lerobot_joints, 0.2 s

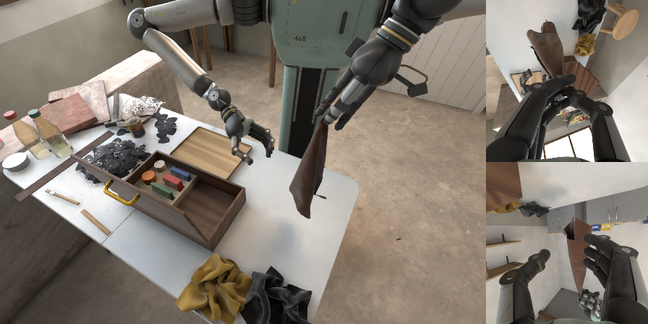R joints 72 77 -124 137 24 -12 -37, 453 -128 171, 66 69 -30, -72 69 0, 54, tips 0 -37 145, 23 35 147, 0 35 146, -23 34 147. L joints 117 36 -87 105 -71 20 -29, 548 33 408, 24 -45 -86, 91 -22 36, 0, tips 0 5 144, 23 5 144, 0 -11 149, -23 1 145. Torso joints 683. Base. Camera 978 -32 729, -65 -18 -74, -22 97 -4
{"right_j1.pos": 72.2, "right_j2.pos": 77.4, "right_j3.pos": -123.8, "right_j4.pos": 137.0, "right_j5.pos": 24.4, "right_j6.pos": -11.9, "right_j7.pos": -36.5, "right_grip.pos": 43, "right_thumb_x.pos": 0.0, "right_thumb_y.pos": -36.6, "right_thumb_z.pos": 145.0, "right_index_x.pos": 23.0, "right_index_y.pos": 34.6, "right_index_z.pos": 146.6, "right_middle_x.pos": 0.0, "right_middle_y.pos": 34.8, "right_middle_z.pos": 146.5, "right_ring_x.pos": -23.0, "right_ring_y.pos": 34.2, "right_ring_z.pos": 146.9, "left_j1.pos": 116.8, "left_j2.pos": 36.2, "left_j3.pos": -86.6, "left_j4.pos": 104.8, "left_j5.pos": -70.9, "left_j6.pos": 19.9, "left_j7.pos": -28.7, "left_grip.pos": 0, "left_thumb_x.pos": 0.0, "left_thumb_y.pos": 5.5, "left_thumb_z.pos": 144.4, "left_index_x.pos": 23.0, "left_index_y.pos": 4.9, "left_index_z.pos": 144.3, "left_middle_x.pos": 0.0, "left_middle_y.pos": -10.8, "left_middle_z.pos": 149.2, "left_ring_x.pos": -23.0, "left_ring_y.pos": 1.3, "left_ring_z.pos": 144.7, "t1.pos": 683.4, "forward.pos": 0.0, "left.pos": 0.0, "turn_left.pos": 0.0}

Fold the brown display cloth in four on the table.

{"right_j1.pos": 70.8, "right_j2.pos": 75.1, "right_j3.pos": -123.4, "right_j4.pos": 137.6, "right_j5.pos": 27.6, "right_j6.pos": -15.7, "right_j7.pos": -37.6, "right_grip.pos": 42, "right_thumb_x.pos": 0.0, "right_thumb_y.pos": -35.9, "right_thumb_z.pos": 145.0, "right_index_x.pos": 23.0, "right_index_y.pos": 34.1, "right_index_z.pos": 146.7, "right_middle_x.pos": 0.0, "right_middle_y.pos": 35.1, "right_middle_z.pos": 146.5, "right_ring_x.pos": -23.0, "right_ring_y.pos": 33.9, "right_ring_z.pos": 146.8, "left_j1.pos": 117.1, "left_j2.pos": 35.6, "left_j3.pos": -86.1, "left_j4.pos": 106.3, "left_j5.pos": -72.0, "left_j6.pos": 16.8, "left_j7.pos": -21.6, "left_grip.pos": 0, "left_thumb_x.pos": 0.0, "left_thumb_y.pos": -4.0, "left_thumb_z.pos": 140.0, "left_index_x.pos": 23.0, "left_index_y.pos": 5.2, "left_index_z.pos": 144.1, "left_middle_x.pos": 0.0, "left_middle_y.pos": 1.8, "left_middle_z.pos": 144.3, "left_ring_x.pos": -23.0, "left_ring_y.pos": 1.6, "left_ring_z.pos": 144.5, "t1.pos": 683.4, "forward.pos": 0.0, "left.pos": 0.0, "turn_left.pos": 0.0}
